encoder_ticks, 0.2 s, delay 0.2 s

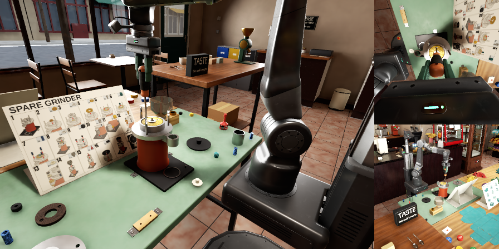R joints -32 19 76 0 84 -58, 476 181 364, 0 0 -100, 100 -1 0, 31. Torso joints 408. Base. Camera -53 606 515, 56 -71 -43, -77 -64 5
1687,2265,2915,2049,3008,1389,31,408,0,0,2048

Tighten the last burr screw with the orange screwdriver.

1689,2266,2917,2047,3007,1989,22,407,0,0,2048
